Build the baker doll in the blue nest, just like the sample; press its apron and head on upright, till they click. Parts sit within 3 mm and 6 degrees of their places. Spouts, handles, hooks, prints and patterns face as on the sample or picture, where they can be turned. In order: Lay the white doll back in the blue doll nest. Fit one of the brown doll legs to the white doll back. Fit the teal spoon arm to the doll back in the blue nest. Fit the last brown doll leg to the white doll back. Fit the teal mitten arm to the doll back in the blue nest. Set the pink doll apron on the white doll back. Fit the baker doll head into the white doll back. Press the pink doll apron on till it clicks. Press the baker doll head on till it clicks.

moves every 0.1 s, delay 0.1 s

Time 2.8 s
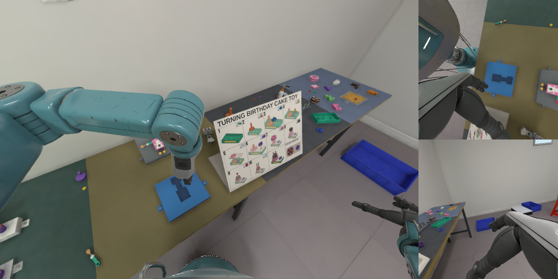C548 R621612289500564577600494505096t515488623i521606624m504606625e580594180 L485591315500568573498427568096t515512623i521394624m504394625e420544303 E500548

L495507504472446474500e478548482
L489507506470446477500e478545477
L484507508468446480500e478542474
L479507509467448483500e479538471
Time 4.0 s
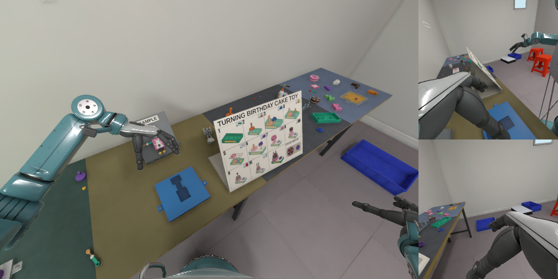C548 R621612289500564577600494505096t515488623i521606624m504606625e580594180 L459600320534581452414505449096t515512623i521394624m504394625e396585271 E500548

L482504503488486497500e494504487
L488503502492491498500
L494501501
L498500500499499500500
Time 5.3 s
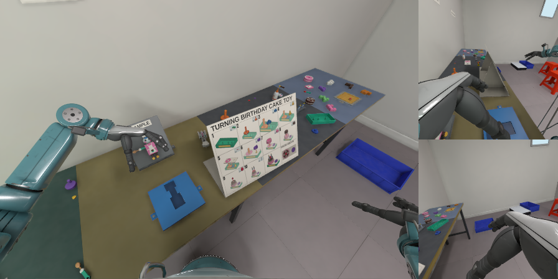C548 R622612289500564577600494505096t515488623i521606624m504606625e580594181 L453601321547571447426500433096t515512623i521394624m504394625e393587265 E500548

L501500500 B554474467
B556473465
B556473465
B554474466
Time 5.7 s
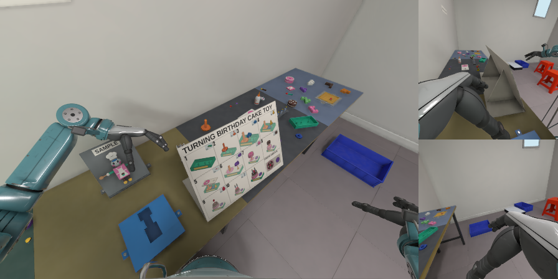C548 R621612289500564576600494505096t515488623i521606624m504606625e580594180 L453601321547571447426500433096t515512623i521394624m504394625e393587265 E500548

B550476469
B544479473
B535483478
B525488484
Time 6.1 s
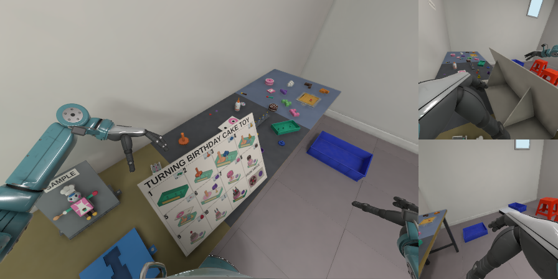C548 R621612289500565576600494505096t515488623i521606624m504606625e580594180 L453601321547571447426500433096t515512623i521394624m504394625e393587265 E500548

B513494491
hold
hold
hold
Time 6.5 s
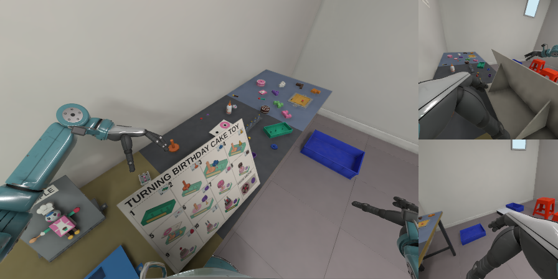C548 R621612289500565576600494505096t515488623i521606624m504606625e580594180 L453601321547571447426500433096t515512623i521394624m504394625e393587265 E500548

hold
hold
hold
L500500500
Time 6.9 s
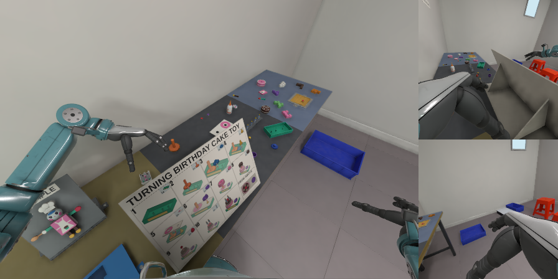C548 R621612289500564576600494505096t515488623i521606624m504606625e580594180 L453601321547571447426500433096t515512623i521394624m504394625e393587265 E500548

hold
hold
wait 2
Li499500500m500505500
Li497500500m500529496
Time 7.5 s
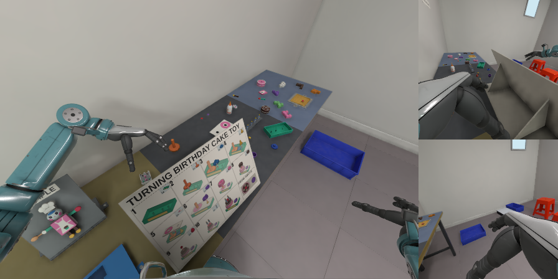C548 R621612289500564577600494505096t515488623i521606624m504606625e580594180 L453601321547571447426500433096t515512623i521394624m504394625e393587265 E500548

Li496500500m501554477
Li495500500m502553460
Lm502532455
Lm501511470
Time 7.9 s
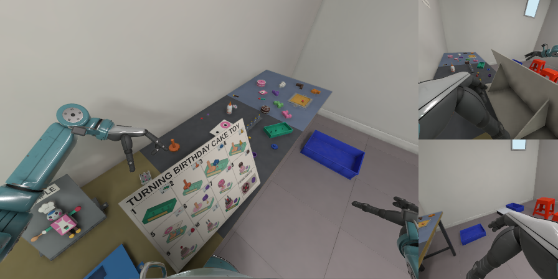C548 R621612289500564577600494505096t515488623i521606624m504606625e580594180 L453601321547571447426500433077t515512623i517395624m505445604e393587265 E500548

Lm500501488
Lm500501496
hold
L498504499501501501500t500495502i500510502
L493512497503502503500t500490502i500516502
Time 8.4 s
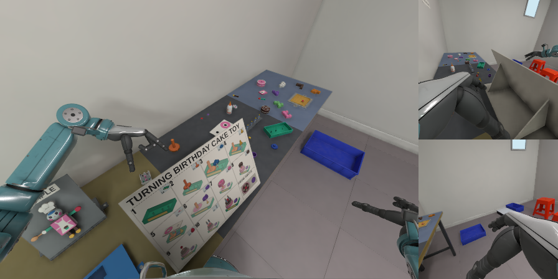C548 R621612289500564577600494505096t515488623i521606624m504606625e580594180 L453601321547571447426500433072t515512623i515395624m506456575e393587265 E500548

L486521492506503505500t500489501i500516501
L481528485509505507500t500488500i500511500
L477534484511506509500t500490500i500504500
L474538492512507510500t500490500i500505500
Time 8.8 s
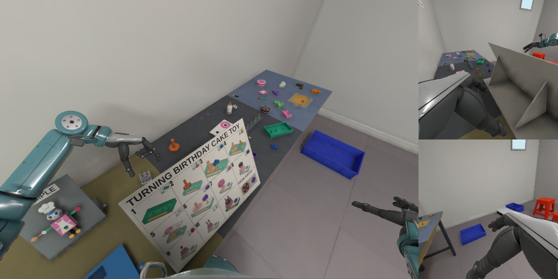C548 R621612289500564577600494505096t515488623i521606624m504606625e580594180 L448610317540578451423500437051t515500625i515412625m506457574e390588260 E500548

L474539505513507510500i500509500m500500499
L477538520513507509500t500501500i500501500m500499500
L482534529513507509500t500498500i500499500
L487531531512506508500m500500501
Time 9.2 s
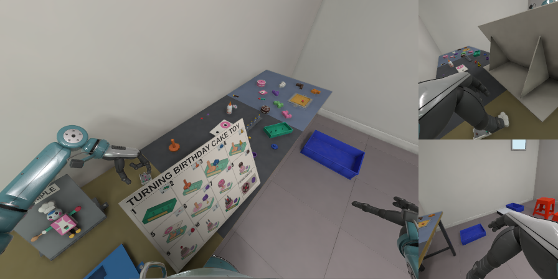C548 R621612289500564577600494505096t515488623i521606624m504606625e580594180 L437626319524590464417500444039t515492625i515419626m506457574e389589257 E500548

L490528526511505507500
L493524517508504505500
L496516509506502503500
L498508503503501502500
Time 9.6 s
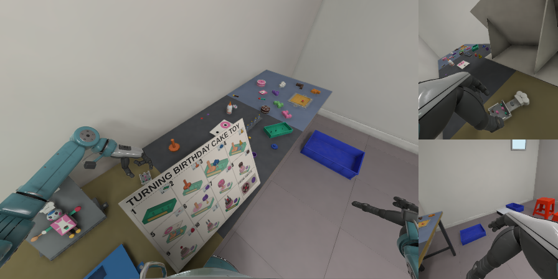C548 R621612289500564576600494505096t515488623i521606624m504606625e580594180 L431638331513596476413500451039t515490625i515416626m506456575e394590263 E500548

hold
hold
hold
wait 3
L503505497
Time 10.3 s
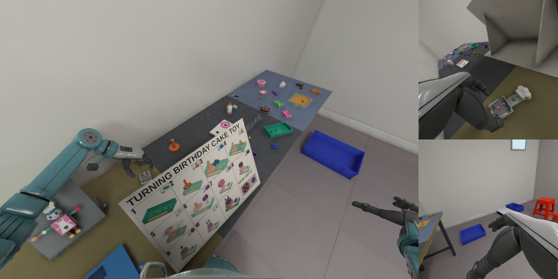C548 R621612289500564577600494505096t515488623i521606624m504606625e580594180 L431640331511597479412500452039t515490625i515416626m506456575e395590263 E500548

L505510493
L505514492
L503513495
L502511497
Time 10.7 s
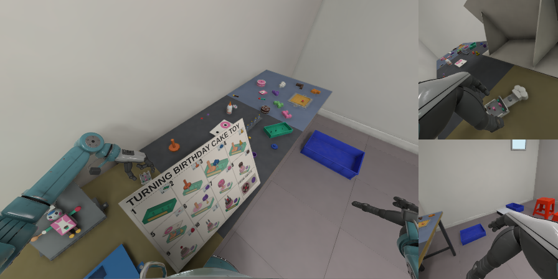C548 R621612289500564577600494505096t515488623i521606624m504606625e580594180 L432644329511597479412500452039t515490625i515416626m506456575e395592261 E500548

L501508499
L500505500
L500502500
hold
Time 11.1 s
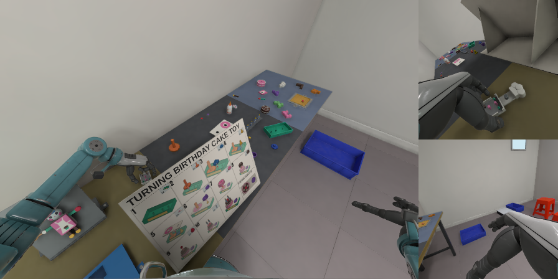C548 R621612289500564577600494505096t515488623i521606624m504606625e580594180 L433648329511597479412500452039t515490625i515416626m506456575e396593260 E500548

hold
Lt500496500i500505500
hold
Lt500496500
Lt500497500i500505500
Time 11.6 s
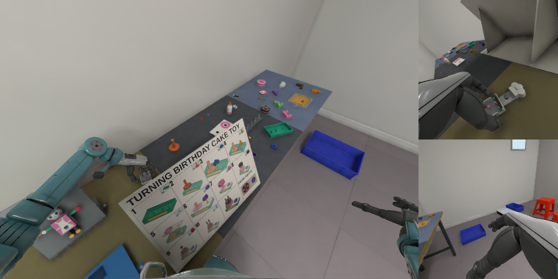C548 R621612289500564577600494505096t515488623i521606624m504606625e580594180 L433648329511597479412500452034t515488625i515420626m506456575e396593260 E500548

Lt500497500i500505500
Lt500497500i500505500
Lt500496500i500506500
Lt500496500i500506500
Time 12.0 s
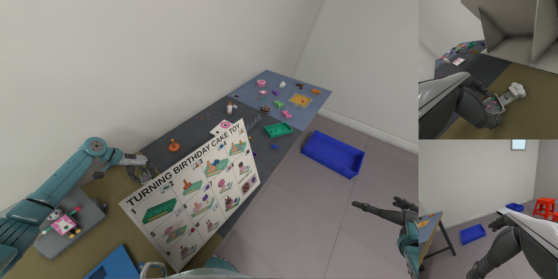C548 R621612289500564577600494505096t515488623i521606624m504606625e580594180 L433648329511597479412500452028t515484625i515425626m506457575e396593260 E500548

Lt500495500i500506500
Lt500498499i500503499
Lt500494499i500506499m500500498
Lt500490498i501510497m500500497
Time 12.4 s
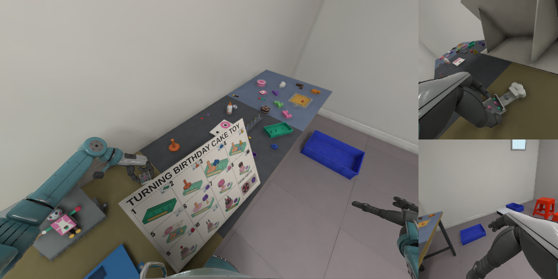C548 R621612289500564577600494505096t515488623i521606624m504606625e580594180 L433648329511597479412500452025t515483625i515429626m506457575e396593260 E500548

Lt500489498i501510498m500500497
Lt501488498i502511498m500500497
Li501511498m500500497
Lm500500497
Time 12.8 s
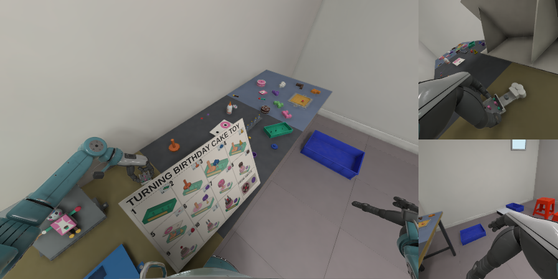C548 R621612289500564577600494505096t515488623i521606624m504606625e580594180 L433648329511597479412500452023t515481624i516429625m506456571e396593260 E500548

Lm500500497
L500496500500499499500
L500489500499497499500m500500497
L499484500498493498500
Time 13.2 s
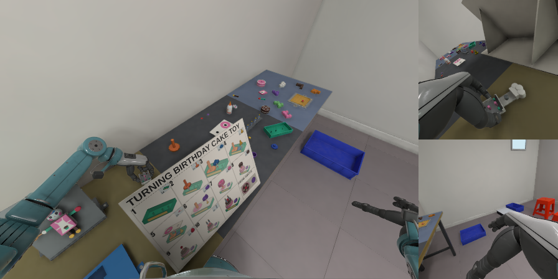C548 R621612289500564577600494505096t515488623i521606624m504606625e580594180 L433647329512597479413500451023t515481624i515429625m506456567e396593260 E500548

L499484500496488497500m500500497
L498486500494485496500
L497486500494483495500
L497486499494482495500m500499498
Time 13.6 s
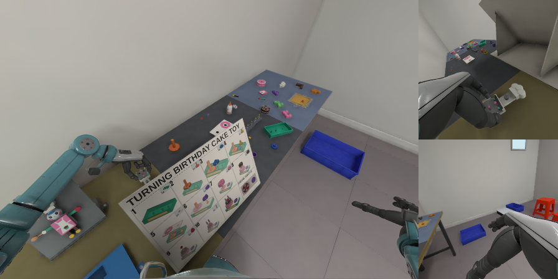C548 R621612289500564577600494505096t515488623i521606624m504606625e580594180 L433640329521595475423500436023t515481624i515429625m506456564e393592258 E500548

L496486498495482494500
L495486497495483494500
L495486496495483494500
L494486496496482493500
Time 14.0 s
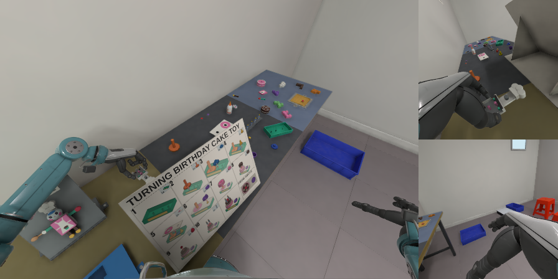C548 R621612289500564577600494505096t515488623i521606624m504606625e580594180 L431634328535590475442500419024t515481624i515429625m506455563e390592251 E500548

L494487495496482493500
L493488495497483493500
L492488494497483493500
L491489493497482492500
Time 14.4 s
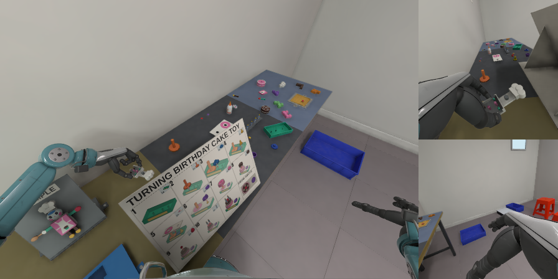C548 R621612289500564577600494505096t515488623i521606624m504606625e580594180 L429628326549585482465500406024t515481624i515429625m506455563e386591243 E500548

L491489492498482492500
L491490492499483492500
L490491492499483492500
L490491491500483492500
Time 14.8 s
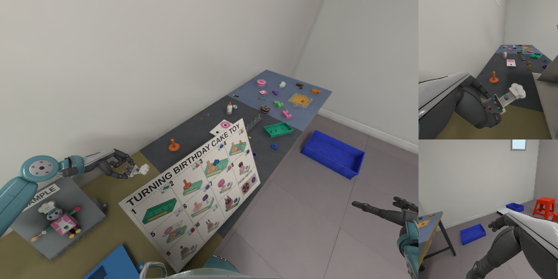C548 R621612289500564577600494505096t515488623i521606624m504606625e580594180 L426623323562578494490500400024t515481624i515429625m506455563e384590232 E500548

L490491491500482492500
L491491491500482492500
L491491491501483493500
L491491491502483493500
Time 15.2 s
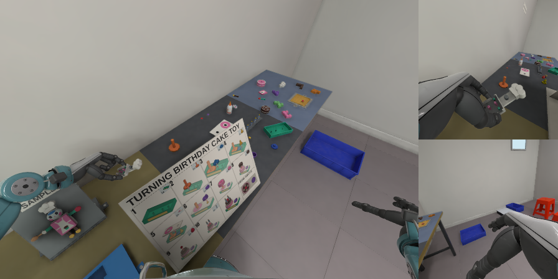C548 R621612289500564577600494505096t515488623i521606624m504606625e580594180 L422619320570570512517500401024t515481624i515429625m506455563e385590220 E500548

L491491491502482493500
L492491491502483493500
L494490492503484493500
L495491494503487494500
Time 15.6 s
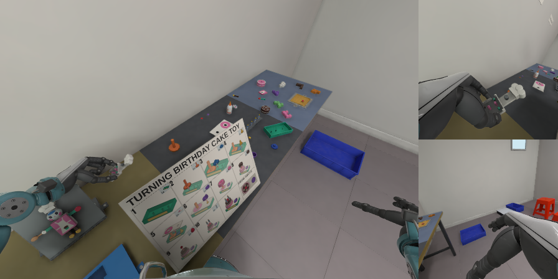C548 R621612289500564577600494505096t515488623i521606624m504606625e580594180 L418615317571563532541500409024t515481624i515429625m506455563e391593208 E500548

L496493496502490496500
L498496497501493497500
hold
hold
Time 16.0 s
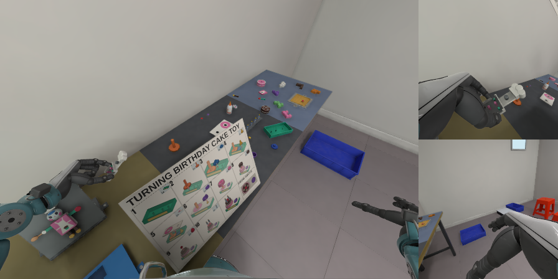C548 R621612289500564577600494505096t515488623i521606624m504606625e580594180 L417612316570557543553499415024t515481624i515429625m506455563e399597202 E500548

hold
B500496505
B499486517
Lt500489499 B499476529
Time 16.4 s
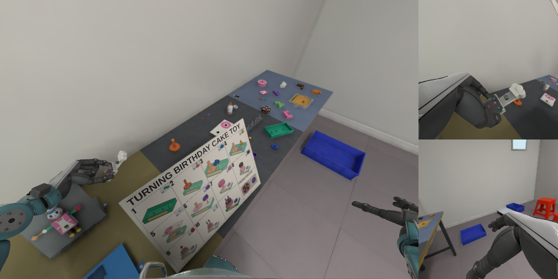C548 R622612289500564577600494505096t515488623i521606624m504606625e579594180 L417612316570557543553499415024t515481624i515429625m506455563e399597203 E500548

B499475530
B499485518
B499490513
L496501500500500500500 B500484523
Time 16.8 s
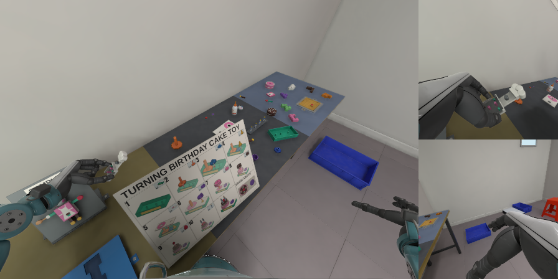C548 R621612289500564576600495505096t515488623i521606624m504606625e579594180 L417612316569558543553500415024t515482625i515429625m506455563e398597202 E500548

B501473538
B501468542
L502500501 B500474533
B500487517
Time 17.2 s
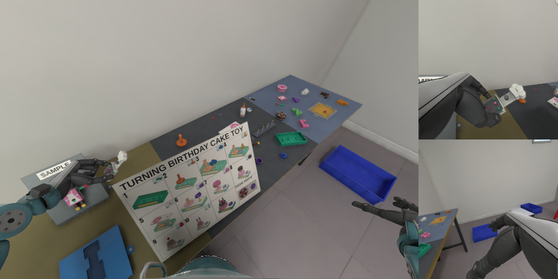C548 R621612289500564576600495505096t515488623i521606624m504606625e577594180 L416611315569558543553500415024t515482625i515429625m506455563e396597203 E500548

B500491514
B499483526
B499471543
L504498499 B499464551
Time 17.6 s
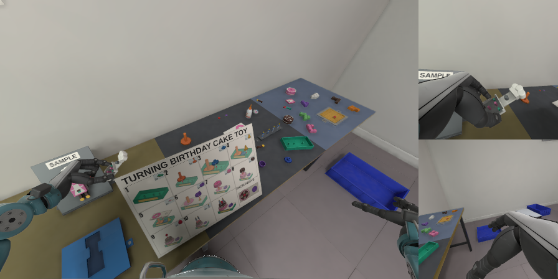C548 R622612289500564576600494505096t515488623i521606624m504606625e578594179 L417612316570557543553499415024t515482625i515429625m506455563e398597204 E500548

B499466548
B499475535
B499488518
B498492513
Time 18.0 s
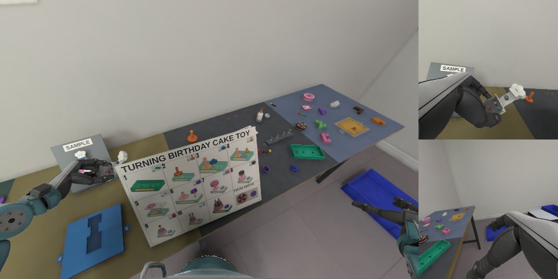C548 R621612289500564576600494505096t515488623i521606624m504606625e578594180 L417612316569558543553500415024t515482625i515429625m506455563e398597203 E500548

B496485525
B495474542
B494467552
B494467550
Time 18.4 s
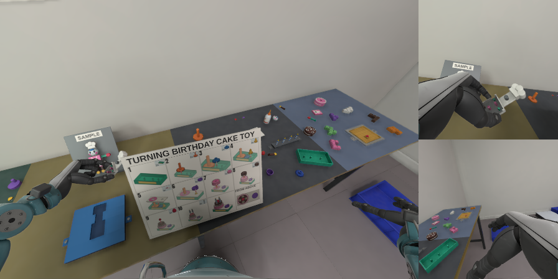C548 R621612289500564577600494505096t515488623i521606624m504606625e577594179 L417612316570558543553500415024t515482625i515429625m506455563e397597205 E500548

B495475538
B497487519
B498493512
B497488522
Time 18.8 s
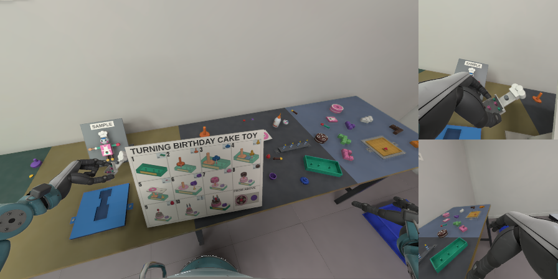C548 R621612289500564576600494505096t515488623i521606624m504606625e579594181 L417612316569558543553500415024t515482625i515429625m506455563e399597202 E500548

B495479537
B494475542
B495479533
B498489517
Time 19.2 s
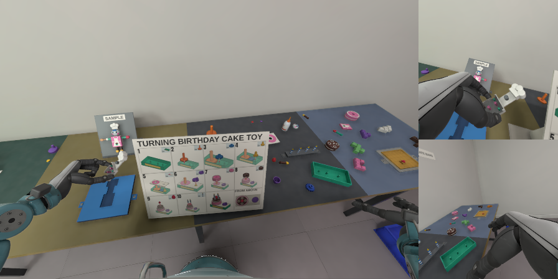C548 R621612289500564577600494505096t515488623i521606624m504606625e577594180 L417612316569558543553500415024t515482625i515429625m506455563e397597204 E500548

B500493513
B500489522
B499484529
B499486524
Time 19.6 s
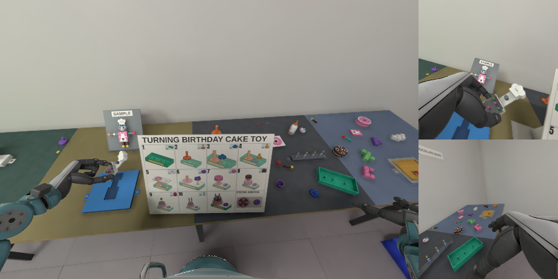C548 R622612289500564576600494505096t515488623i521606624m504606625e579594179 L417612316570557543553500415024t515482625i515429625m506455563e399597203 E500548

hold
hold
hold
hold
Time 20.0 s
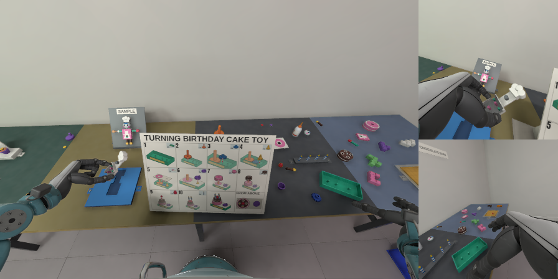C548 R622612289500564576600494505096t515488623i521606624m504606625e580594180 L417612316569558543553500415024t515482625i515429625m506455563e400597202 E500548

hold
hold
hold
hold
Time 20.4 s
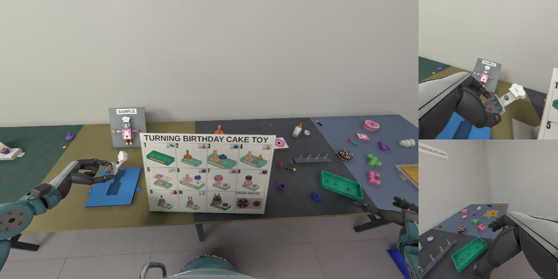C548 R621612289500564577600494505096t515488623i521606624m504606625e580594180 L417612316569558543553500415024t515482625i515429625m506455563e399597202 E500548

hold
Ri499500500m500496500
Ri497500500m500476497
Ri496500500m501449480
Ri495500500m502445456
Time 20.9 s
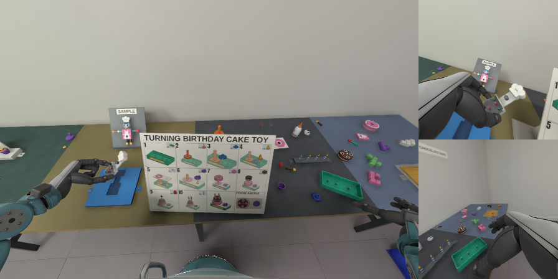C548 R621612289500564577600494505095t515488623i519606624m504591624e580594180 L417612316569558543553500415024t515482625i515429625m506455563e399597202 E500548

Rm502465456
Rm501487473
hold
Rm500499495
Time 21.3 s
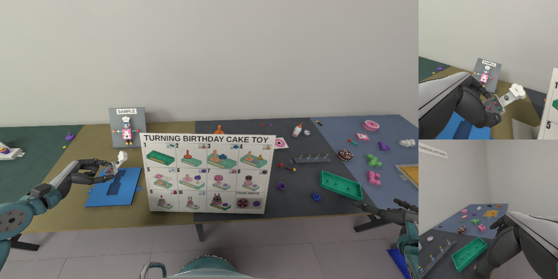C548 R621612289500564577600494505072t515488623i515605624m506544579e580594180 L417612316569558543553500415024t515482625i515429625m506455563e399597202 E500548

hold
R499500502500499500500t500504501i500490501 L500501500500499501500
R497500506498495500500t500510501i500485501 L499502500499496502500
R495501512497491500500t500511501i500484496 L499504500497493504500
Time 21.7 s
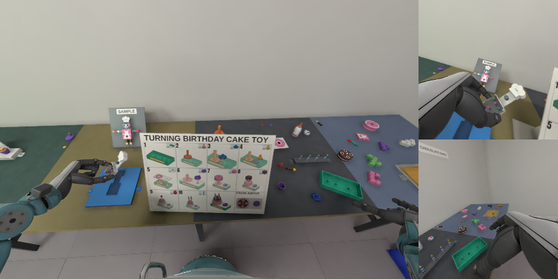C548 R621612289499565576600494506066t515490624i515599625m506544575e580594181 L417612316568558544554500416024t515482625i515429625m506455563e400597202 E500548

R493502517496488500500t500512500i500486489 L499505500496489505500
R491503520495486500500t500511495i501487483 L498507499495487506500
R490503522494484499500t500512488i501490487 L497507499494486507500
R489504523494483499500t500512483i501490493 L496508500493485507500
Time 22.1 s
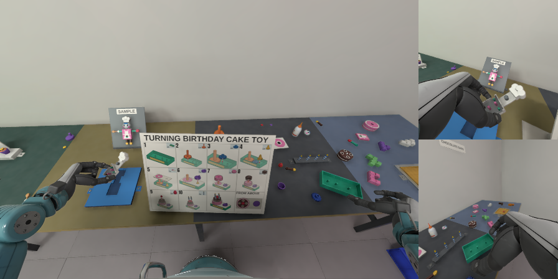C548 R617613297486570570597495524040t515506622i516579611m506544575e591591183 L415615316556566550567500426024t515482625i515429625m506455563e408602202 E500548

R489505524494483499500t501510487i501490499e542483520 L496508501493485506500
R489506524494483499500t501511492i501488500 L496509500493485506500
R489507524494482498500t501510497i501495500 L495509500492485506500e521511514
R489507524494482497500t501511499i501495500 L495510501492485506500e511508515
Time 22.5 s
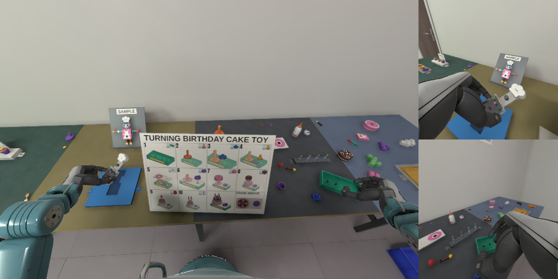C548 R612616306471576558587496548020t517520607i517566608m506544575e608585192 L413619316538576553582499442024t515482625i515429625m506455563e420609207 E500548

R489508523495483497500t501508500 L494510501492485505500e503506516
R489509523495483497500t501506500i500497500 L493511501491485504500e500504517
R490509523495483497500t499498499i500496498m500500499 L493511501491485504500e500504520
R489510523495483496500t500496500i500499500 L493512502491485504500e503505521
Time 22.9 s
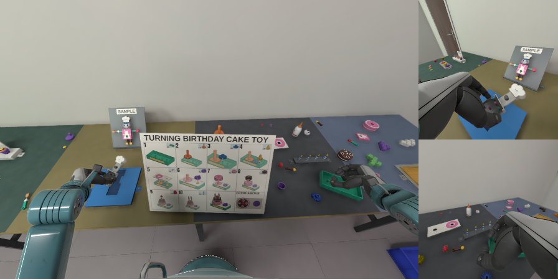C548 R607620316461581543572497569009t518530607i518563608m506544575e622577204 L410624316522584550592499462024t515482625i515429625m506455563e423612213 E500548

R489511522496483496500t500501500 L493514502491485503500e501504522
R489511522496483496500 L493516502491485502500e499503522
R488512522496483496500t500504500m500500501 L492518501491485502500e503503522
R490511521496483495500t500504498i500496498m500500499 L493520502491486501500e506503522
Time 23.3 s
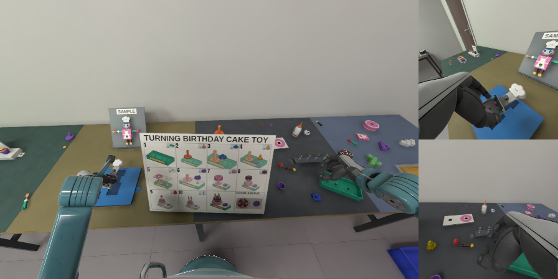C548 R602625324458586527552499585008t517530606i518562608m506544574e631567221 L406630316508591541599499483024t515482625i515429625m506455563e423613222 E500548

R493511519497485495500t500501500i499500500m500500501 L495523502491487501500e502501520
R493510515498487496500i500501500 L496524501492489500500e498500516
R492508512498489497500m500500501 L497522500495492500500e500500510
R494506509499492498500 L499517500497495500500
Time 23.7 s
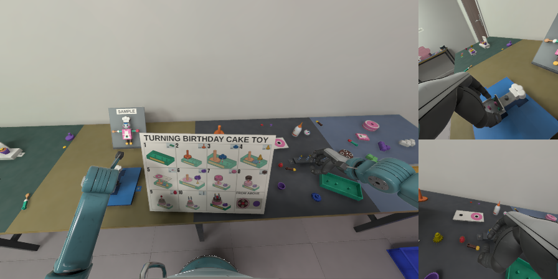C548 R598629331459590515533500594006t517531606i518562608m506544574e633564234 L404640316500595531600499501024t515482625i515429625m506455563e424614230 E500548

L500509501
hold
hold
L500500499
hold
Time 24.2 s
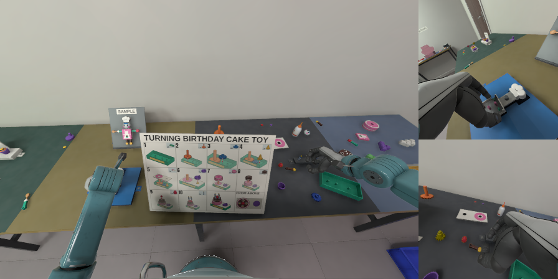C548 R598630333459591512529500596007t517531606i518563608m506544574e632566237 L403643317499596529600499504024t515482625i515429625m506455563e425614232 E500548

L500500500
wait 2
L500502500
L500503501
L500504500501500500500
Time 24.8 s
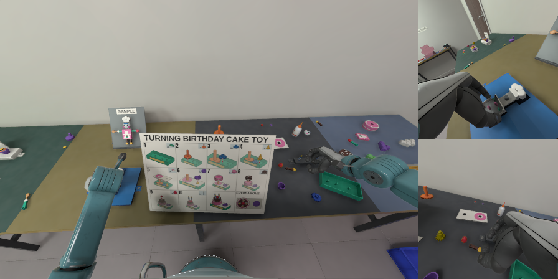C548 R597630333459590512529500596007t517531606i518563608m506544574e632566237 L403644317499596529600499504024t515482625i515429625m506455563e425614232 E500548

L500503500
L500503500
hold
L500502500
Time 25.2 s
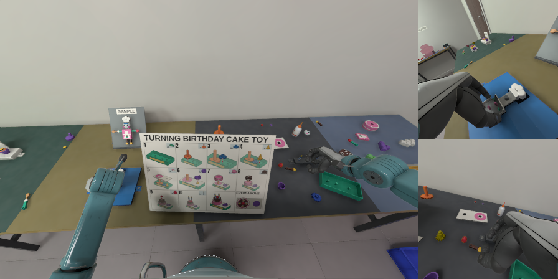C548 R597630333459590512529500596007t517531606i518563608m506544574e632566237 L403645317499595530600499504024t515482625i515429625m506455563e425614231 E500548

hold
hold
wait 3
Lt502488498
hold
